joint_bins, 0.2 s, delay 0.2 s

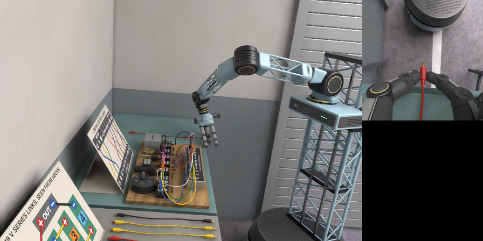R joints 1 76 -52 99 -115 -62 25, 529 -361 816, -21 18 -96, 32 94 10, 6, tips 0 -15 175, 30 120 161, 0 14 178, -30 122 160. Torso joints 626. Base. Camera 1511 1387 1612, -39 -86 -32, -92 38 8

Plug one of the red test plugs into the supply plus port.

127 124 137 146 160 156 106 0 128 128 128 128 124 130 128 128 128 128 124 131 128 128 128 128
